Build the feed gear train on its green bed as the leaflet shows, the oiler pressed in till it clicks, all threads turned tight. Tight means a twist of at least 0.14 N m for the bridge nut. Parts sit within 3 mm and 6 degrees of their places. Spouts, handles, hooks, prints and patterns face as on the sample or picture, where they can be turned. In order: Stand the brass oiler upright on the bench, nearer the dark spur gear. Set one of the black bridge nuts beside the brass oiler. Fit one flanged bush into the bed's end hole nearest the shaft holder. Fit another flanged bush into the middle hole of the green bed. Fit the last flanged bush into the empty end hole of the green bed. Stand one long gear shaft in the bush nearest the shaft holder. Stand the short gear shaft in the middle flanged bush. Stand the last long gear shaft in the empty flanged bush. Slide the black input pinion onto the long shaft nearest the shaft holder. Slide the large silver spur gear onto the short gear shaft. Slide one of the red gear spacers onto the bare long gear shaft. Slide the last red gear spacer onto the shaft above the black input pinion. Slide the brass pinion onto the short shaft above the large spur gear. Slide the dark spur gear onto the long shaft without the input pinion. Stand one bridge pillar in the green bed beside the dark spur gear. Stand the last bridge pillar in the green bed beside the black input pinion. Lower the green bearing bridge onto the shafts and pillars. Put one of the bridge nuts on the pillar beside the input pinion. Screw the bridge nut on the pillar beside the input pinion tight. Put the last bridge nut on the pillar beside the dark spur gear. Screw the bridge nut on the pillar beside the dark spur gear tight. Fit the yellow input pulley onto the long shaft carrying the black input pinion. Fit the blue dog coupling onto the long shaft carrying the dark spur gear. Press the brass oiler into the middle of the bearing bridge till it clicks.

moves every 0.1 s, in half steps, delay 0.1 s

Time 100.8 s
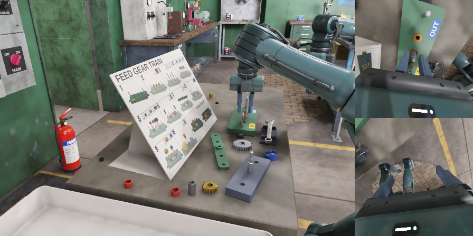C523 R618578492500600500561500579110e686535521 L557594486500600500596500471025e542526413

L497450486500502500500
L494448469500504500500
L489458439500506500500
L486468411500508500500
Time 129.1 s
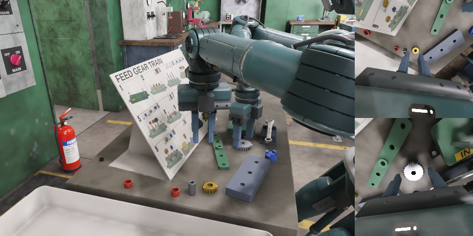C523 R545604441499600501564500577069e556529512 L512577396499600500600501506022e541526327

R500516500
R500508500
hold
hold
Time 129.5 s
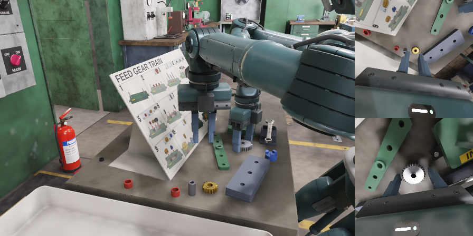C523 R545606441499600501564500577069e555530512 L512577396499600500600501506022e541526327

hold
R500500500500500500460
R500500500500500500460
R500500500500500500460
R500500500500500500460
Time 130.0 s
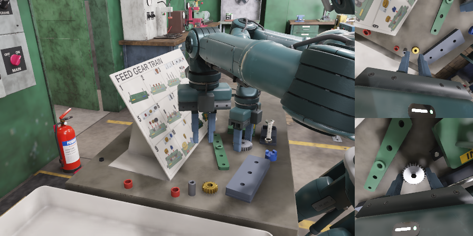C523 R545606441499600501564500577059e555530512 L512577396499600500600501506022e541526327

R500500500500500500490
R500500500500500500490
R500494500500504500490
R500482500500508500500
R500464504500518500500
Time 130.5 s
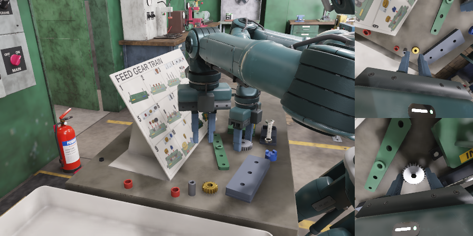C523 R545605441499600501566500575058e556529512 L512577396499600500600501506022e541526327

R503440514500530500500
R507424529500542500500e530450532
R513420551500550500500e543446551
R518430571500556500500e554454568
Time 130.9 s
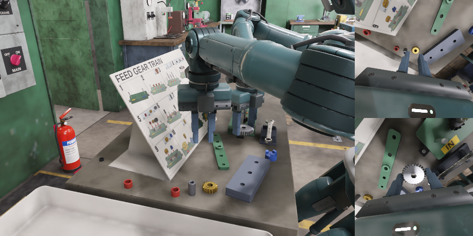C523 R547591447499600501584501554058e562520519 L512577396499600500600501506022e541526327

R519448588500560500500e561466580
R522462596500564500500e571476584
R522470601501566498500e577484585
R522476601501564498500e581494580
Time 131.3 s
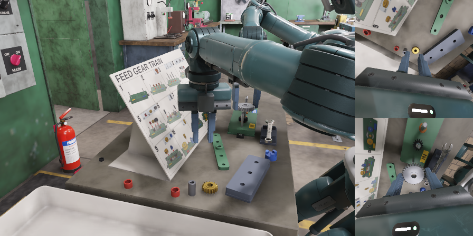C523 R552581466499600500599501511058e576515536 L512577396499600500600500506022e541526327

R523488599501562498500e583502575
R522506587500558500500
R515528563502552501500
R508540538503544499500
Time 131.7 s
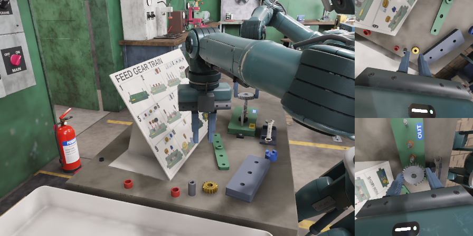C523 R556582484499600500595501469058e592517550 L512577396499600500600501506022e541526327

R502536516501532498500
R499524506500520500500
R499512502
R500504500500502500500
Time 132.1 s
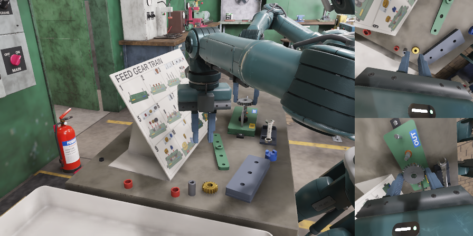C523 R556588487500600501588501453058e592519551 L512577396499600500600501506022e541526327

hold
R501500498
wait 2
R500500500
R500504500500498500500
R500506500500496500500
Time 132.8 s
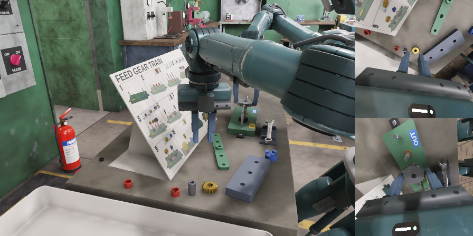C523 R557589486500600501588501453058e592519551 L512577396499600500600501506022e541526327

R500508500
R500510500
R500512500
R500510500
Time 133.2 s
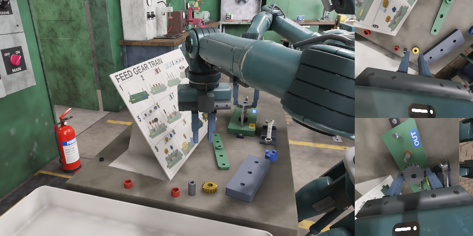C523 R556591486500600501589501455058e591520551 L512577396499600500600501506022e541526327

R500510500
R500510500
R500510500
R500510500
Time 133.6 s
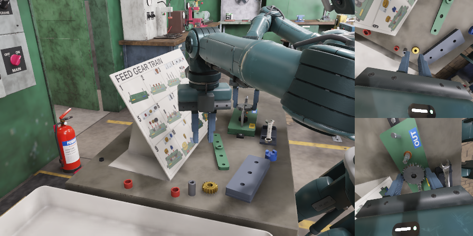C523 R556593486500600501589501455058e590522551 L512577396499600500600501506022e541526327

R500510500
R500510500
R500510500
R500510500e497498497
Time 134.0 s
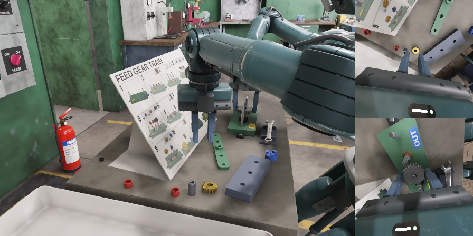C523 R556596486500600501589501455058e589523551 L512577396499600500600501506022e541526327

R500510500
R500510500
R500510500
R500512500
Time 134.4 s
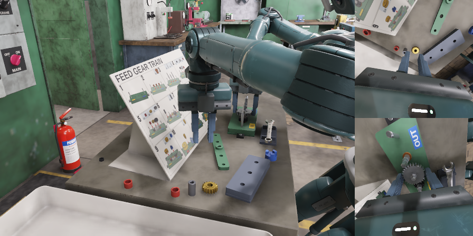C523 R556598486500600501589501455058e589523551 L512577396499600500600501506022e541526327

R500512500
R500510500
R500498500
hold
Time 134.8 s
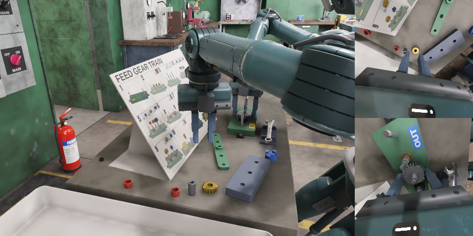C523 R556600486500600501589501455058e588524551 L512577396499600500600501506022e541526327

hold
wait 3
R500498500500500500510 L498502499500498500509
R501500498 L493508495500482500500
R500498500 L483516488500462500500
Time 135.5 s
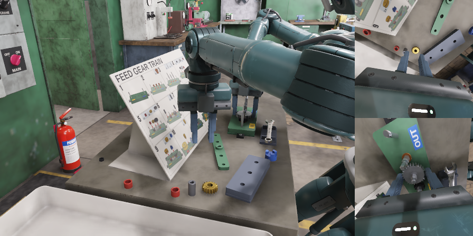C523 R556600486500600501589501455068e588524551 L512578396499600500599501510031e541526326

R500488500 L469530480500446500500
R501476503 L458544471500434500500
R502466516 L448556465500424500500
R505462535 L446562464500420500500e501514494
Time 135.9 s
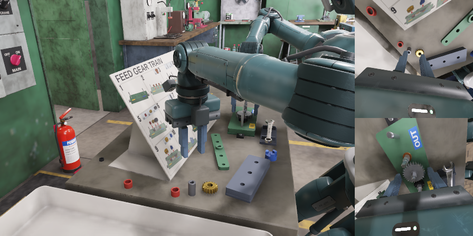C523 R557595488500600501589501455068e591522552 L503586390500600500584500554031e541530325

R508460564 L456556470499422502500
R511464587 L469542480499426502500
R514468599 L483530488499434502500
R513472603e596528534 L490522493499446502500
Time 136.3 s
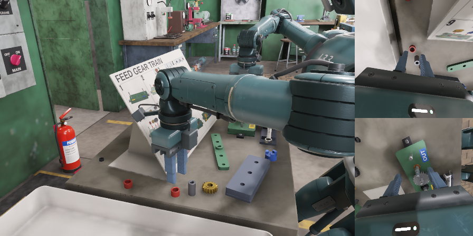C523 R559588504500600500589500455068e608526560 L496596385500600500545500589031e540532325

R510472604 L497516497500466500500
R508472603 L500510500500484500500
R501472605 L499506502500494500500
R490470605 L499504502
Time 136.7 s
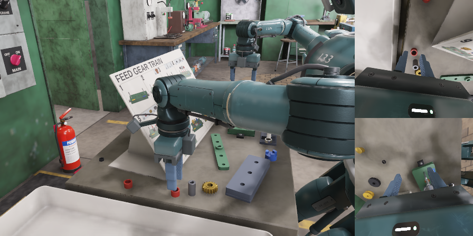C523 R561582526500600500589500455068e625533564 L496598385500600500529500596031e540533325

R476472603
R466474596
R464482585e490490498
R467494568
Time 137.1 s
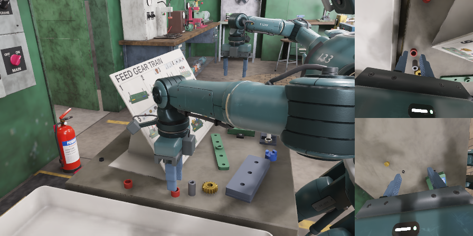C523 R557577544500600500589499455068e628535565 L495599385500600500529500596031e539533325

R475504544
R486512522
R494510508
hold
